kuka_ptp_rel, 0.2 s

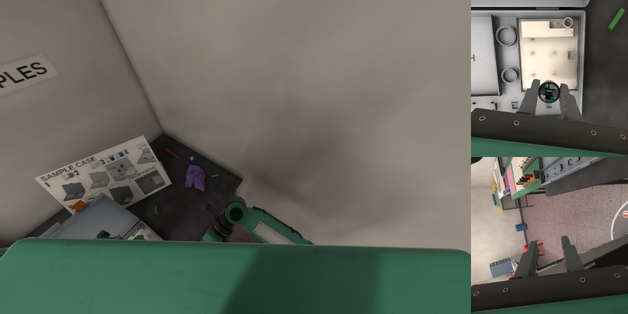R joints 9 12 -60 116 71 -86 18, 166 127 214, -64 58 -50, 46 -23 -86, 36. L joints 17 80 -90 136 8 -67 131, 204 387 94, 17 19 -97, 73 -69 0, 30. Torso joints 816. Base. Camera 127 4 819, 60 1 -80, 2 -100 0

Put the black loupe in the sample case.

R: PTP_REL {A1 0.02, A2 0.00, A3 0.03, A4 -0.02, A5 0.05, A6 -0.01, A7 -0.01}
L: PTP_REL {A1 -4.10, A2 3.43, A3 -1.46, A4 -1.54, A5 -3.88, A6 3.85, A7 8.87}
L: GRIP(0.0)
